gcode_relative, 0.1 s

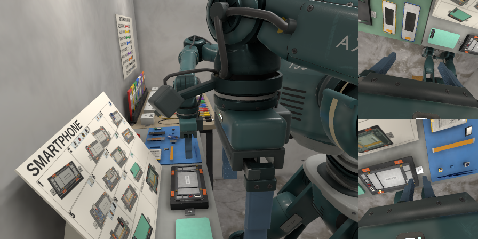R 349 -117 885, 0 0 -100, 0 -100 0, 23. L 301 315 1051, 0 0 -100, 0 -100 0, 110. Base. Camera 368 562 1248, 1 -94 -35, -100 1 -5

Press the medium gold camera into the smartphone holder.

T1 G91 G1 X-0.2 Y-18.5 Z-2.3
